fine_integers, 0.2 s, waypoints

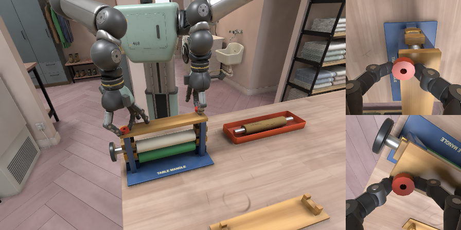R 616 15 211, 0 0 -100, -83 56 0, 22, tips 0 -21 144, 23 79 145, 0 19 146, -23 78 145. L 474 254 210, 0 -1 -100, 96 27 0, 21, tips 0 21 144, 23 -81 144, 0 -18 145, -23 -84 143. Base. Camera 1071 244 544, -85 -12 -52, -11 99 -5
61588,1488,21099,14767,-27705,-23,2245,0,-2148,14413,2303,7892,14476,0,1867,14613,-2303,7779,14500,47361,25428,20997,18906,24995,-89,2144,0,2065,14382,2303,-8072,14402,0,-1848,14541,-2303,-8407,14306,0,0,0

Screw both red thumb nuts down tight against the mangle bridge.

61608,1593,21230,7892,-30380,-20,791,0,-96,13488,2303,7758,14549,0,-1443,12942,-2303,7733,14527,47049,25591,21003,24230,19899,-133,685,0,-33,13489,2303,-7921,14439,0,1247,12959,-2303,-8889,13942,-4,-2,6
